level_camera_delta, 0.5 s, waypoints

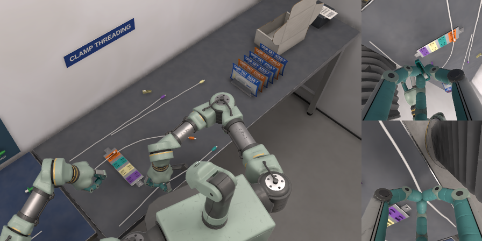R -60 1327 661, -4 100 -3, -33 -4 -94, 2, tips 0 -8 132, 8 4 133, -8 4 132. L -270 1201 625, 38 85 36, -68 0 73, 9, tips 0 15 147, 9 -7 146, -9 -7 146. Base. Camera 1368, 1 81 59, 100 -2 0

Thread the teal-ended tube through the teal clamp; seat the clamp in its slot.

R481407528485501516498t500500500i498499499m501500499 L500500500500500500491t500496498i498503498m501504498 B500500500
